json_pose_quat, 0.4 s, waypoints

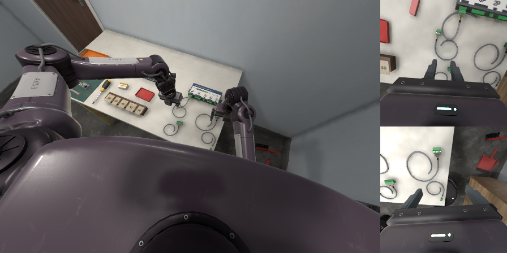R 435 -86 150, 0 0 -100, 0 -100 0, 110. L 489 200 126, 17 -2 -99, -9 -100 1, 34. Camera 113 15 751, 38 9 -92, 23 -97 0
{"right": {"position": [0.435, -0.086, 0.150], "rotation": [0.001, 1.000, 0.000, -0.001], "gripper": 0.110}, "left": {"position": [0.489, 0.200, 0.126], "rotation": [0.008, 0.996, -0.043, 0.084], "gripper": 0.034}}

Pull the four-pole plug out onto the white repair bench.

{"right": {"position": [0.435, -0.087, 0.150], "rotation": [0.000, 1.000, 0.000, -0.001]}, "left": {"position": [0.619, 0.142, 0.077], "rotation": [0.014, 0.981, -0.088, 0.170]}}
